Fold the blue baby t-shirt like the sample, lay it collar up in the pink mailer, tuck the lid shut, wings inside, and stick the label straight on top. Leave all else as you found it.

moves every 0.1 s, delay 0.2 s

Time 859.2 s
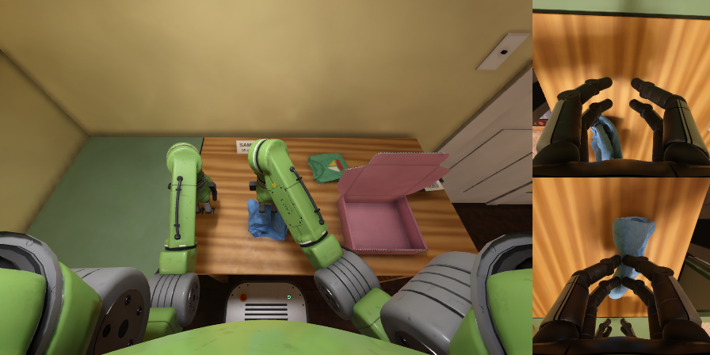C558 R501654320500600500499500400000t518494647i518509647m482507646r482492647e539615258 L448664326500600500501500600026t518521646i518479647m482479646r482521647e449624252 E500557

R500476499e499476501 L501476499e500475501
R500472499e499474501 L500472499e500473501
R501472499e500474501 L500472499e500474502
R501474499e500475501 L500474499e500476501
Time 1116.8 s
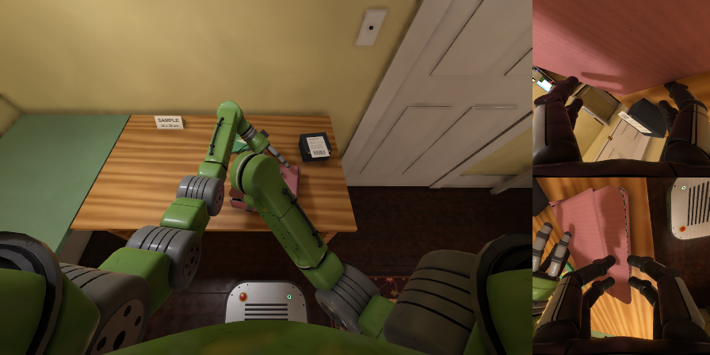C558 R494639317500596529474528408011t518487647i518514647m482516647r482484647e539619251 L510661368563573475470553579121t518568647i518432647m482432647r482568646e459613307 E500557

R493503489495501503500t500505500i500494500m500495500r500505500
R493505489495501503500t500505500i500494500m500495500r500505500
R494506490495501504500t500505500i500494500m500495500r500505500
R496507492496500504500m500495500r500505500
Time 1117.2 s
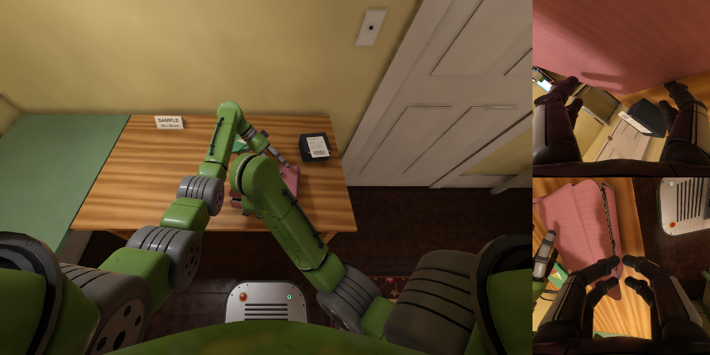C558 R491641313496597522472520406000t518493647i518507647m482511647r482489647e540618251 L510661368563573475470553579121t518568647i518432647m482432647r482568646e459613307 E500557

R498509496497500502500i500497499m500495500r500506500e502503499
R499509499t500504499i500494498m500497499r500503499e502502499
R500509501t500506498i500492497m500496498r500505498e501503499
R501507501500500501500t500505498i500493497r500504498e501502499
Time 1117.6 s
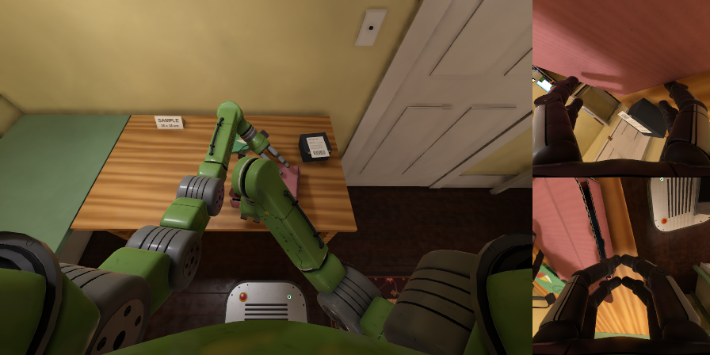C558 R490645311493598518471516406000t518494648i518507648m482507647r482493647e540620250 L510661368563573475470553580121t518568647i518432647m482432647r482568646e459614307 E500557

Re501501500
Rt500504498
R500500499
Ri500494497
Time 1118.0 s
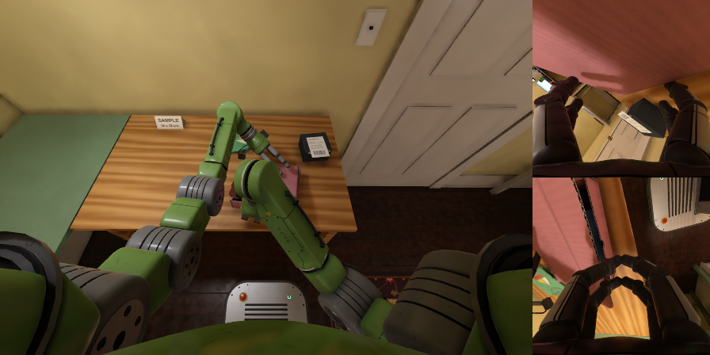C558 R490646312492598518471515406000t518494647i518506648m482507646r482494647e541621250 L510661368563573475470553579121t518568647i518432647m482432647r482568646e459614307 E500557

Rr500504498
Rt500504498m500496499
Ri500493497
Rm500495498r500504498
Rt500504498
R500499500
R500499501i500494497m500496498
R500499503t500503498
R500499504
hold
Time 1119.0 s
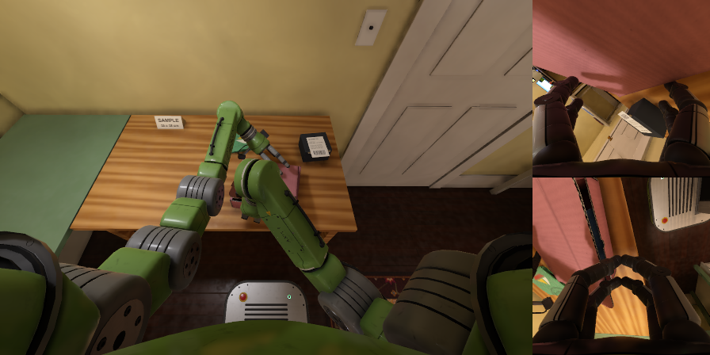C558 R490646313492598518471515406000t518494647i518507647m482506646r482494646e540621250 L510661368563573475470553579121t518568647i518432647m482432647r482568646e459613307 E500557

R501500501
R501502501
R500504500t500503498m500496498
R500505499i500495498r500502499 Lt501498500
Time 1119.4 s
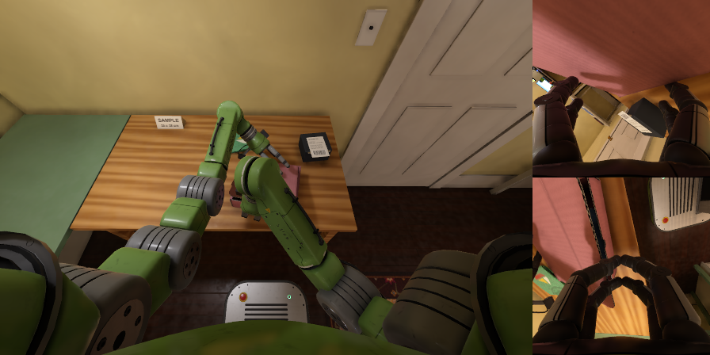C558 R490646314492598518471515406000t518494647i518506647m482507646r482495646e540621251 L510660368563573475470553580122t518569646i518432647m482432647r482568646e459613307 E500557

R501505499
R501505500501500499500
R500506500r500501499 Lt501497501
R500506499501500499500i500496498m500495498
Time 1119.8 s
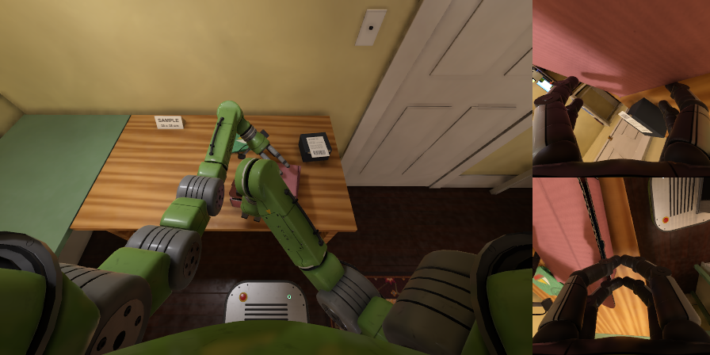C558 R490648314492598519471516406000t518494646i518506647m482509647r482497645e540622251 L510661368563573475470553580122t518570646i518432647m482432647r482568646e459613307 E500557

R501505499501500500500 Lt501496501
R501505499501500500500m500495498r500499500 L500500498t501495501
R500505499t500503498
R500505500501500499500i500496498
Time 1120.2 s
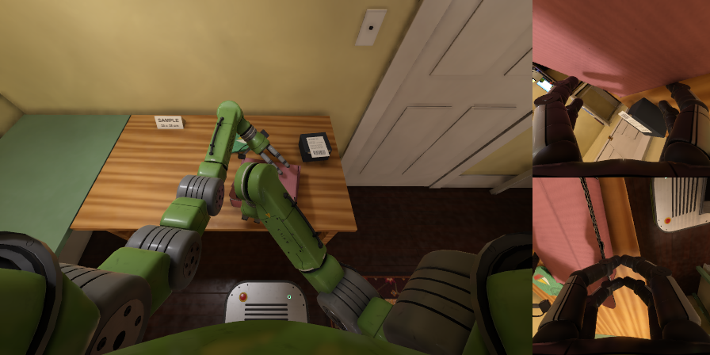C558 R490650313493598520471517406000t518494646i518506647m482509647r482497644e541624250 L510660368563573475470552580122t518570646i518432647m482432647r482568646e459613307 E500557

R501505500m500495498 Lt501494502
R501505500502501500500t500502499r500498501
R501506500502501500500m500495498
R501506500502500499500r500497501
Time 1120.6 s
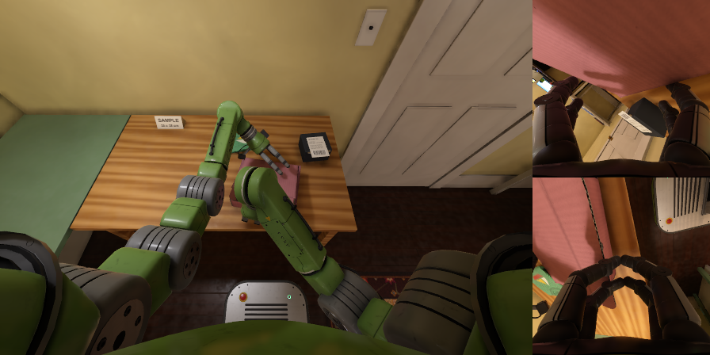C558 R490652313493597522472519406000t518493646i518506646m482510647r482498643e542625249 L510660368563573475471552580122t518570646i518432647m482432647r482568646e459613307 E500557

R501505501t500508497i500489495m500487494r500504498 Lt501493502
R501504501t500515493i500479489m500478489r500513493
R500504501501501500500t500518491i500474485m500472485r500517490
Lt500492502
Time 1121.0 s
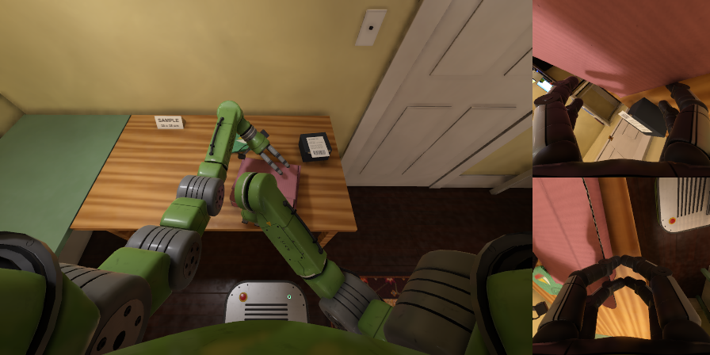C558 R490653313493597524472521406000t518495646i518506646m482510647r482500643e542626248 L510660368563573476471552580122t518570646i518432647m482432647r482568646e459613307 E500557

Rt500517491i500474485
R501501500500500499500r500516491
Rt500517491i500473485 Lt501492502
Rm500472485
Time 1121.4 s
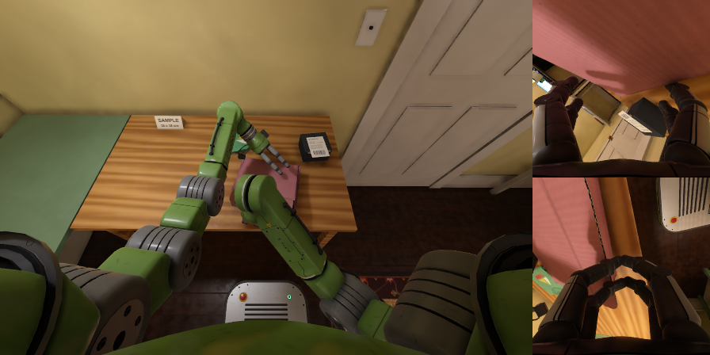C558 R490654313494597525471522407000t518496645i518506646m482510647r482501642e542627248 L510660368563573476471552580121t518569646i518432647m482432647r482568646e459613307 E500557

hold
R500500498t500509495i500483490m500481490r500508496 L501500497501499501500
R500499496t500487501i500508499m500506499r500484504 L501501496502500501500t502492502
R500497493t500473501i500531500m500527500r500464504 L500502495504500501500
R499496491t500469501i500535501m500531500r500460504 L500502495506500502500t501493501
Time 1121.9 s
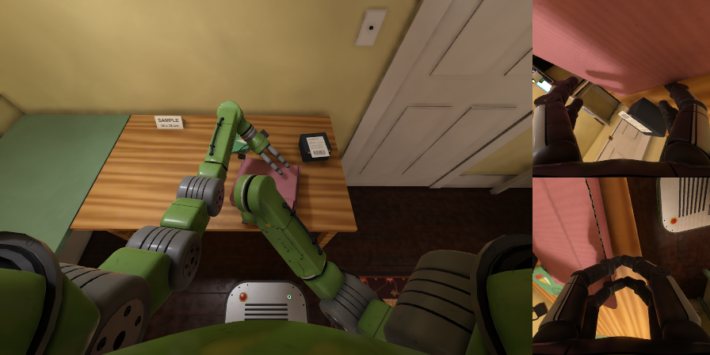C558 R490654312494597525472522407000t518495646i518506646m482510647r482500643e543627247 L510661368563574477470551581120t518567647i518432647m482432647r482568646e459615306 E500557

R499496492501500500500t500471501r500460502 L500503494506501502500t501493501
R501496494502500501500t500474499r500464500 L500503493506502502500
R502497496502500501500t500479499r500468499 L500503493506502502500
R502499498502500501500t500484499r500472498 L499504494506501501500t502488503
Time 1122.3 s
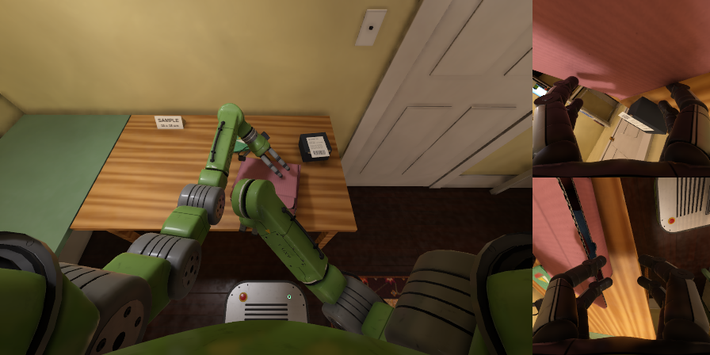C558 R489652309493596526472523407056t518465646i518538647m482538647r482472646e544626246 L510662367561577483471542586124t518571646i518432647m482432647r482568646e459619302 E500557

R503500501503500501500r500475498 L499505493506501502500t501488503i500501500
R503500502503500501500r500483500 L498507492507502502500t501488502
R504500503503500502500t500506501i500493499m500493500r500504501 L498507492508503502500t501488502i500503500
R504501504503501502500t500517500i500484498m500484498r500519499 L498507493508503502500
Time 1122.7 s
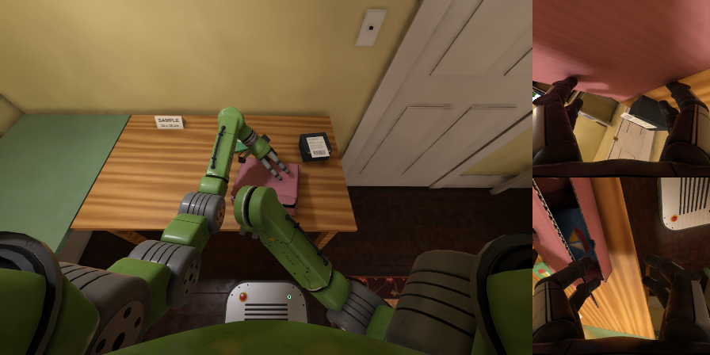C558 R490651308491595531472527408076t518449645i518540647m482541646r482456645e546628244 L510663366560579489473533591124t519569646i518429646m482432647r482568646e459622298 E500557

R504502506504501502500t500524499i500475495m500475495r500529496 L498507493508503502500t500490502i500507502
R504502509505500502500t500518498i500481496m500481496r500520497 L498507493509503502500i500509503
R504502511505500502500t500498502i500507502m500507502r500494502 L499506494507503501500t499493502i500511504
R503501511t500482503i500520504m500520504r500481504 L499506495504502501500i500512504
